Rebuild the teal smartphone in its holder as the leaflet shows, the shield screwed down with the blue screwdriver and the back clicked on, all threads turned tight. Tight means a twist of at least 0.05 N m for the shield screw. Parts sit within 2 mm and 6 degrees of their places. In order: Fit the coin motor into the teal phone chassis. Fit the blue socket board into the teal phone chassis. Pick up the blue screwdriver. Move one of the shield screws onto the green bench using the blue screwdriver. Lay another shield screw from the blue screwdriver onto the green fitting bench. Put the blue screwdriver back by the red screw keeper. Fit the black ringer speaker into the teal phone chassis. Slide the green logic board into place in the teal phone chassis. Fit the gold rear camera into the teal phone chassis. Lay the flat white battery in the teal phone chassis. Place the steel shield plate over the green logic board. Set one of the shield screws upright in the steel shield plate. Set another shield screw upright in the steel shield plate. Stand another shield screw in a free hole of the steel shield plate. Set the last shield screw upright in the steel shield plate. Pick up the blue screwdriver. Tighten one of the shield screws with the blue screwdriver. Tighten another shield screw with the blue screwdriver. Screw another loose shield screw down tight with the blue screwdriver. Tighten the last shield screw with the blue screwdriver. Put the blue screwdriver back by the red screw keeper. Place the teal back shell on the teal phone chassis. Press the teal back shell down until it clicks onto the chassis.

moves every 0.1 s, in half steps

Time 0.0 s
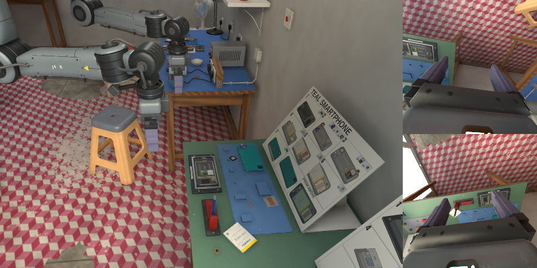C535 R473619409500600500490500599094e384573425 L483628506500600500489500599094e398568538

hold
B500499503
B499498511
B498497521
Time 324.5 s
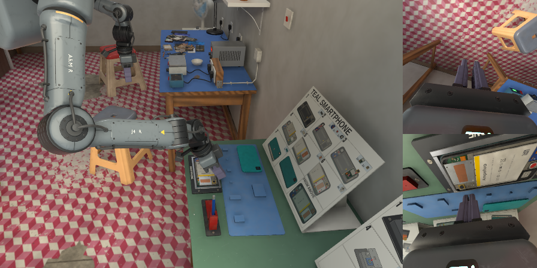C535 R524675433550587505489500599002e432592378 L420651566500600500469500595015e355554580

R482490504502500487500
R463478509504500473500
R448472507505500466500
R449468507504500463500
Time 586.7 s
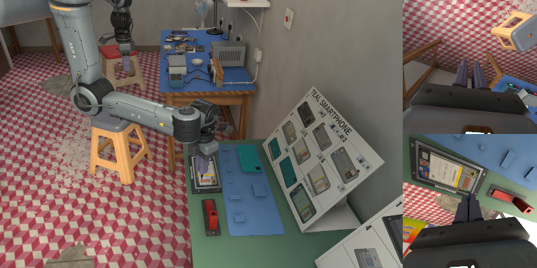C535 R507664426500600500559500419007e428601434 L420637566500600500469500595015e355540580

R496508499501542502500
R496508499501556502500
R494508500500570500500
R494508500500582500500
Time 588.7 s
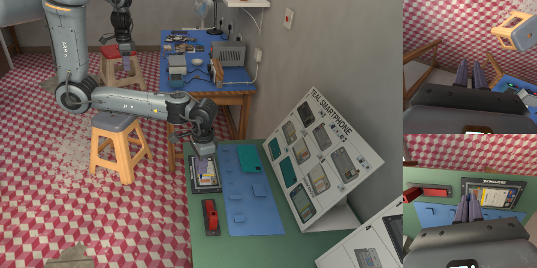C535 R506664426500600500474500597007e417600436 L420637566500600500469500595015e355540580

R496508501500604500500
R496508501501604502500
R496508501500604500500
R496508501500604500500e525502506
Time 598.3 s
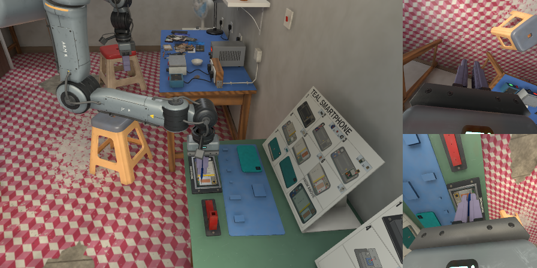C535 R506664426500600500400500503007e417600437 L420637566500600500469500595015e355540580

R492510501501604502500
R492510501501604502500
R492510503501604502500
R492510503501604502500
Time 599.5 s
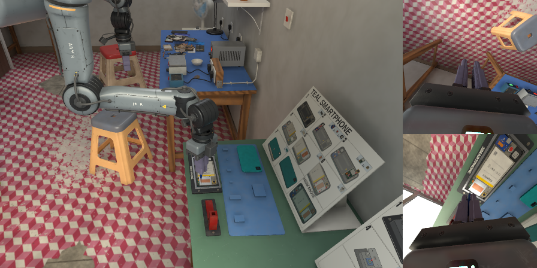C535 R506664426500600499574500568007e421601435 L420637566500600500469500595015e355540580

R496510501503604501500
R496510501500604500500
R496510501500602500500e518500517
R496510501500602500500e506500517
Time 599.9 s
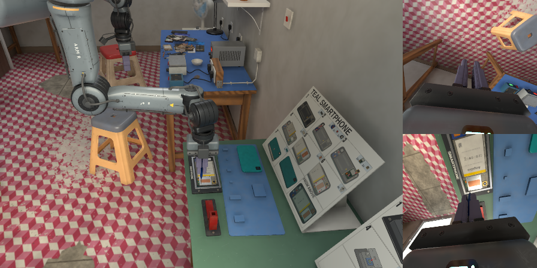C535 R506664426500600500600500496007e426601435 L420637566500600500469500595015e355540580

R496510501500604500500e502500518
R496510501500604500500e501500516
R496510501500604500500e501500515
R496510499500604500500e500500517
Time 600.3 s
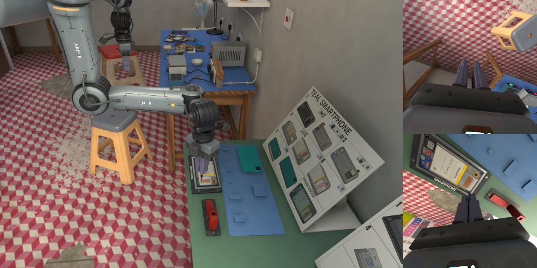C535 R506664426500600500568500427007e427601436 L420637566500600500469500595015e355540580

R496510499500604500500e499500515
R496510499501604502500e501500515
R496510499501602502500e500500513
R494510500500590500500e498500513
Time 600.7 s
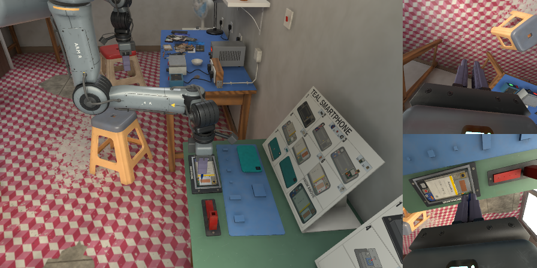C535 R507664426500600500498500400007e427601436 L420637566500600500469500595015e355540580

R494510500500574500500e496502512
R494510500501554502500e496500512
R494510500501534502500e499498511
R494510502499518503500
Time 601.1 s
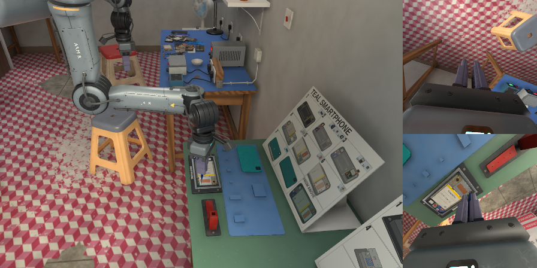C535 R507664426500600500464500407007e427601436 L420637566500600500469500595015e355540580

hold
hold
R494510500500500500500
hold
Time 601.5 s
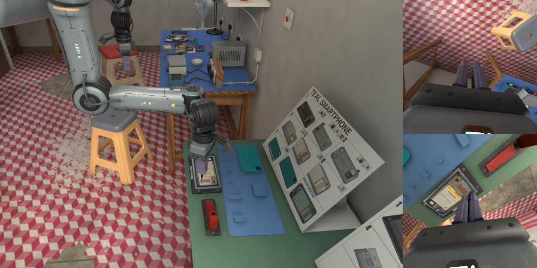C535 R507664426500600500463500407007e427601436 L420637566500600500469500595015e355540580

hold
R496506501
R498502501
R500498500
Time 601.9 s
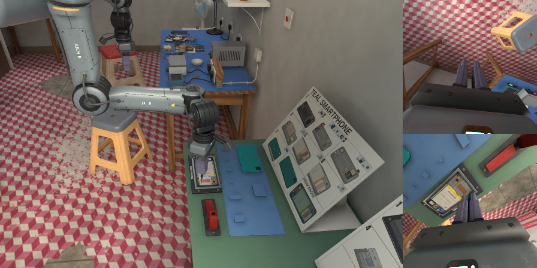C535 R507664426500600500463500407007e427601435 L420637566500600500469500595015e355540580

R500496500501498502500
R500496500500488500500
R500498500500476500500
R501500502500460500500
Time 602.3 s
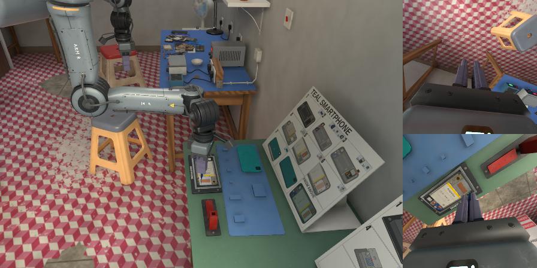C535 R507663426500600500475500403007e427601433 L420637566500600500469500595015e355540580

R501500502502446499500
R500500500502432499500
R500500500500418500500
R500500500499408498500
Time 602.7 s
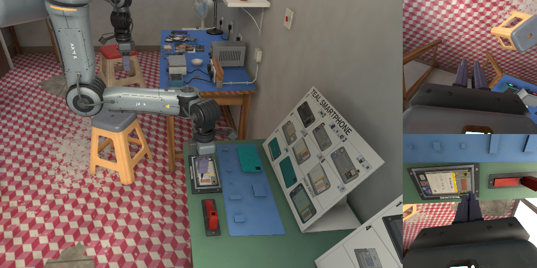C535 R507663426500600500532500405007e424601434 L420637566500600500469500595015e355540580

R498500501499402498500
R499500503500400500500
R500500500500398500500
R498500501502398499500
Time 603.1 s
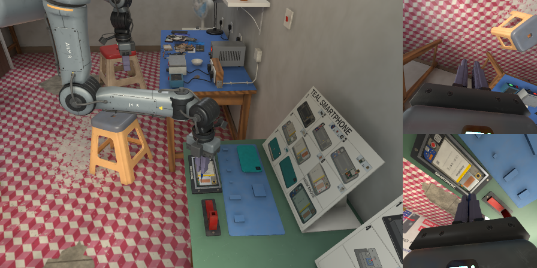C535 R506663426500600500589500455007e419600434 L420637566500600500469500595015e355540580

R498500501502400499500
R498500501500400500500
R500500500500398500500
R499500498500398500500
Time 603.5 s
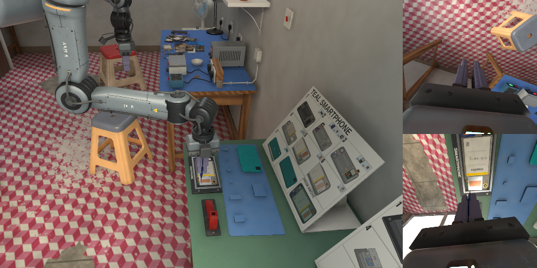C535 R506663426500600500595500531007e417600436 L420637566500600500469500595015e355540580

R498500501500398500500
R498500501500398500500
R499500498500398500500
R501500497500398500500
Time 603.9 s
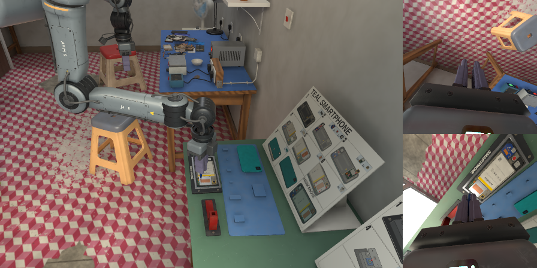C535 R506663426500600500545500590007e416600436 L420637566500600500469500595015e355540580

R500500500500400500500
R500500500500400500500
R499500498501398502500
R501500497501398502500
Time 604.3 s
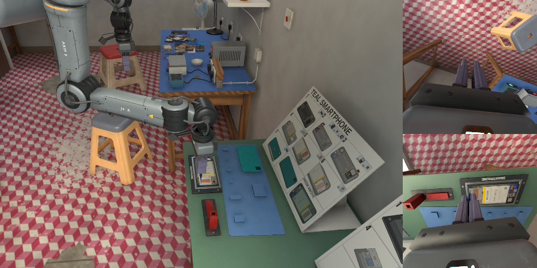C535 R506663426500600500468500595007e418600437 L420637566500600500469500595015e355540580

R502500499500400500500
R502500499502400499500e523502500
R502500499502398499500
R502500499500398500500
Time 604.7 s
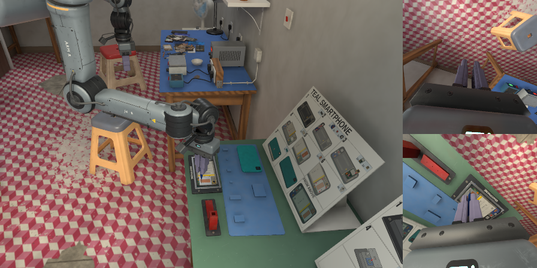C535 R506663426500600500410500545007e422600437 L420637566500600500469500595015e355540580

R500500500500398500500
R500500500500398500500
R503500501500398500500e522502501
R503500501501400502500e514504504
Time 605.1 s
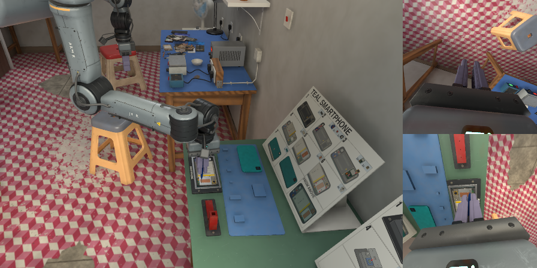C535 R506663426500600500405500468007e427601436 L420637566500600500469500595015e355540580

R501500502501400502500e506502504
R501500502500398500500e499500498
R500500500499398498500e497500497
R500498500499398498500e499500498
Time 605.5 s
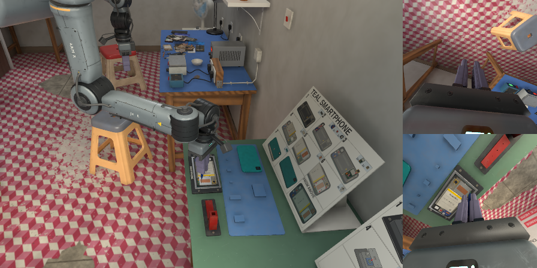C535 R507663426500600500455500411007e427601436 L420637566500600500469500595015e355540580

R501500502500398500500e500500500
R501500502500398500500e500500500
R499500503500400500500e502500499
R500500500500412500500
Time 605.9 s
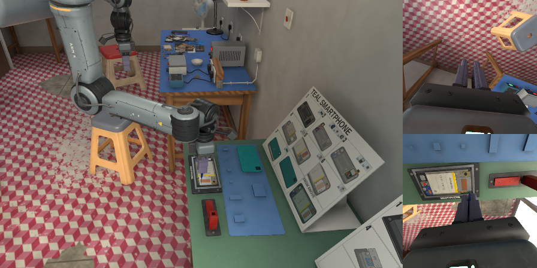C535 R506663427500600500530500405007e428601436 L420637566500600500469500595015e355540580

R500500500500428500500e508500499
R500500500500448500500
R498500501501468502500e501500504
R500500500500484500500
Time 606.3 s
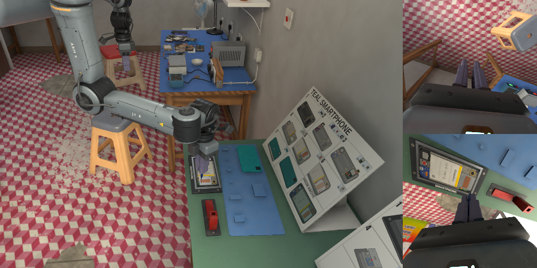C535 R506663427500600500561500420007e429601436 L420637566500600500469500595015e355540580

hold
R499500498500500500500
hold
hold
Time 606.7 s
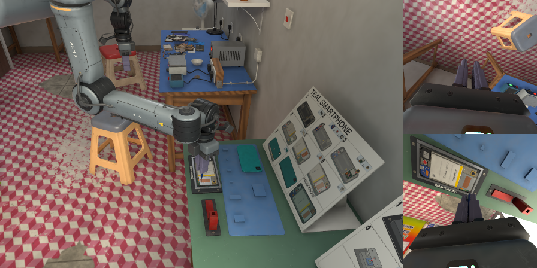C535 R507663427500600500561500421007e429601436 L420637566500600500469500595015e355540580

R500502500
R500504500
R502504499
hold
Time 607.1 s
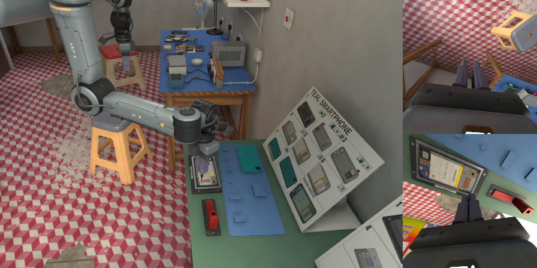C535 R507664426500600500561500421007e429601434 L420637566500600500469500595015e355540580

hold
R498502501
R498504501
R496506501
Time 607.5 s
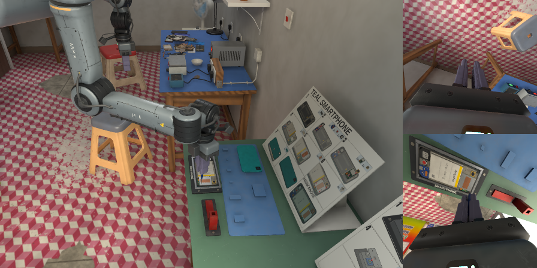C535 R507664426500600500561500421007e428601434 L420637566500600500469500595015e355540580

R496508501500512500500
R494508500500524500500
R494508500500540500500
R496510499501556502500
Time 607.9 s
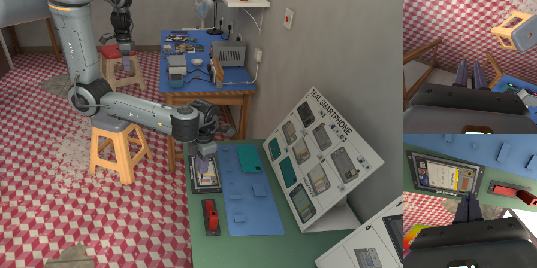C535 R507664426501600500541499409007e426601434 L420637566500600500469500595015e355540580

R496510499501570502500
R496508499501582502500
R494510500502594499500
R494510500500600500500
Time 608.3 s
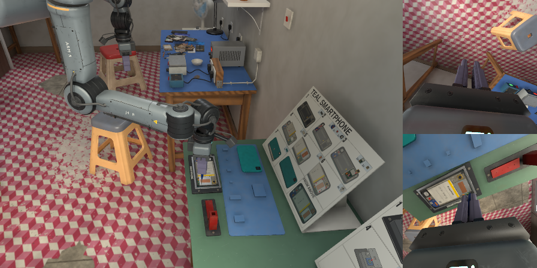C535 R507664426501600500477500403007e423601436 L420637566500600500469500595015e355540580

R494510500501602502500
R494510500501604502500
R494510500501604502500
R494510500503604501500
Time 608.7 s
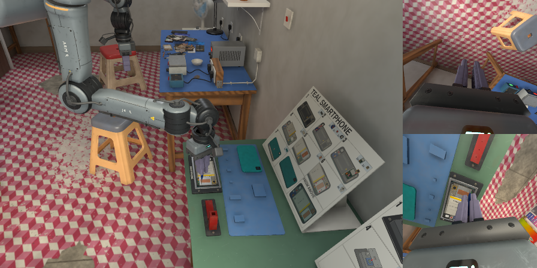C535 R507664426500600500415500447007e419600436 L420637566500600500469500595015e355540580

R494510500501604502500
R494510502501604502500
R492510503500604500500
R492510503500604500500
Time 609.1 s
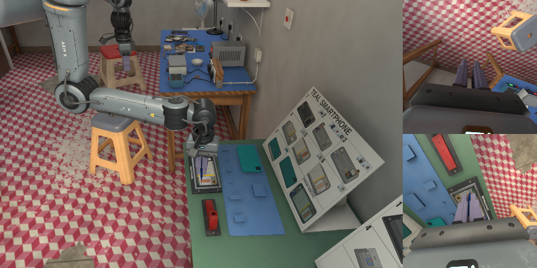C535 R506664426500600499403501523007e417600436 L420637566500600500469500595015e355540580

R494510502502604499500
R494510502503604501500
R494510502503604501500
R495510504500604500500
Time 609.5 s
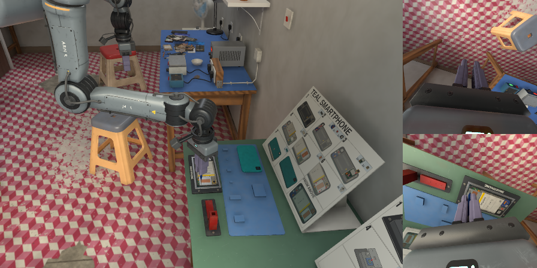C535 R506664426500600500448500585007e416600436 L420637566500600500469500595015e355540580

R495510504500604500500
R494510502502604499500
R496510501503604501500
R497510503503604501500
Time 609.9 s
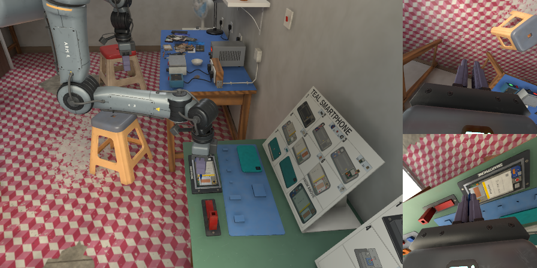C535 R506664426500600500523500597007e418600435 L420637566500600500469500595015e355540580

R497510503500602500500
R497510503500602500500e524502509
R496510501502604499500e528502514
R496510501502604499500e527502516
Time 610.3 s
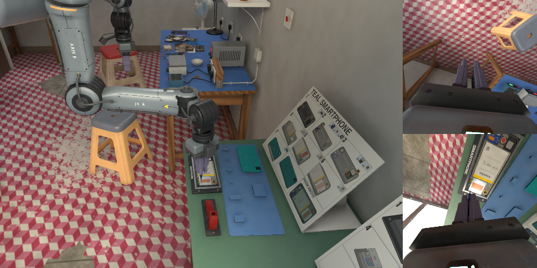C535 R506664426500600500585500552007e423601435 L420637566500600500469500595015e355540580

R496510501500604500500e526500521
R496510501500604500500e519498519
R496510501500604500500e506500517
R496510501500604500500e501500516
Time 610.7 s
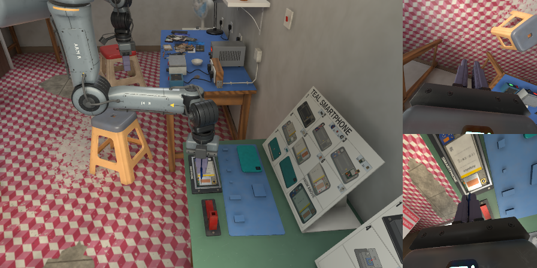C535 R506664427500600500597500477007e427601435 L420637566500600500469500595015e355540580

R496510501500604500500e501500516
R496510499501604502500e502500512
R496510499501604502500e501500515
R496510499500604500500e498500513
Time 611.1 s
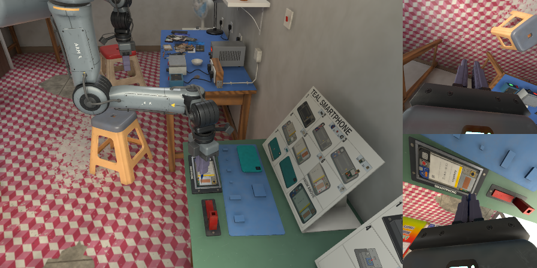C535 R507664426500600500552500415007e427601436 L420637566500600500469500595015e355540580

R496510499500604500500e500500513
R496510499500602500500e500500513
R494510500501590502500e498498511
R494510500501574502500e496498512
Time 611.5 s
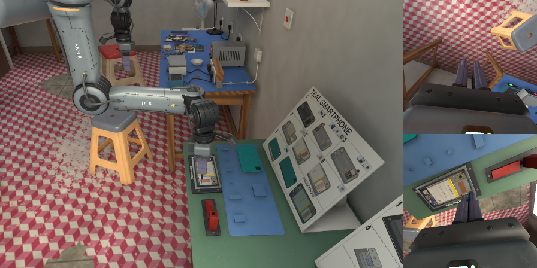C535 R507664426500600501484501401007e427601436 L420637566500600500469500595015e355540580

R494510502500554500500e498498511
R494510502499534503500e503500508
R494510502501516502500e503500509
Re500500513
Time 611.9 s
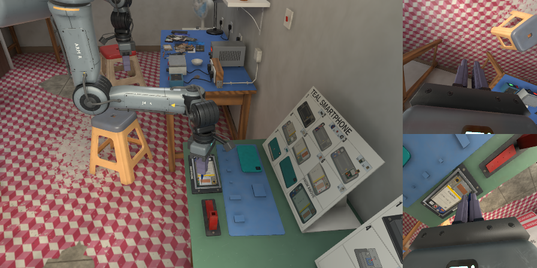C535 R507664426500600500463500407007e427601436 L420637566500600500469500595015e355540580

hold
hold
R496504501501502502500
R498500501
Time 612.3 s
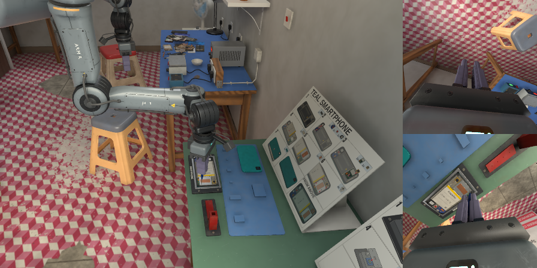C535 R507664426500600500463500407007e428601435 L420637566500600500469500595015e355540580

R498498501
R500496500500498500500
R503496501500488500500
R503498501500476500500
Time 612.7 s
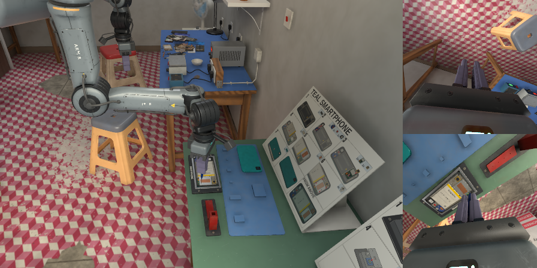C535 R507663426499600500469500405007e428601434 L420637566500600500469500595015e355540580

R500498500500460500500
R498500501500446500500
R498500501502430499500
R501500502502418499500
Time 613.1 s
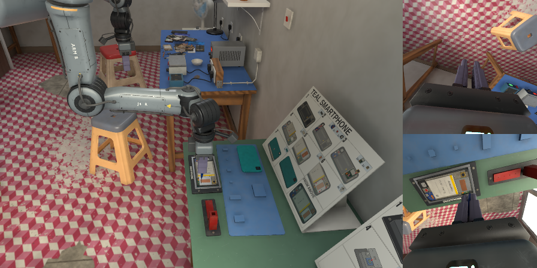C535 R507663426499600500515500401007e425601434 L420637566500600500469500595015e355540580

R501500502499408498500
R500500500499402498500
R498500501500400500500
R498500501500400500500
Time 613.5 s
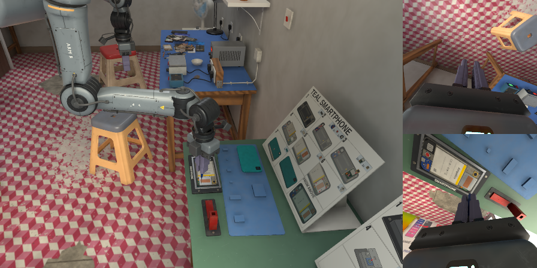C535 R506663427500600500579500438007e420601434 L420637566500600500469500595015e355540580

R498500501502398499500
R500500500502398499500
R500500500500398500500
R500500500500400500500
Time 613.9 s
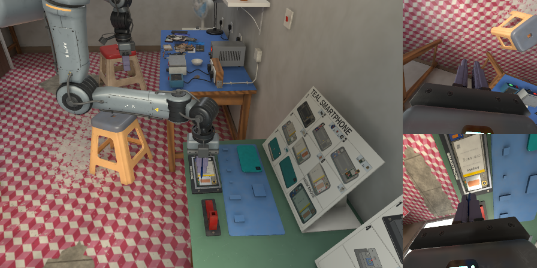C535 R506663427500600500599500512007e417600435 L420637566500600500469500595015e355540580

R497500499500400500500
R498500501500398500500
R499500498500398500500
R499500498502398499500
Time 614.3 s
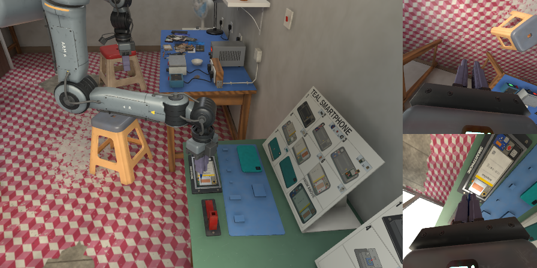C535 R506663426500600500561500579007e416600436 L420637566500600500469500595015e355540580

R500500500502398499500
R500500500500400500500
R501500497498398501500
R501500497500398500500
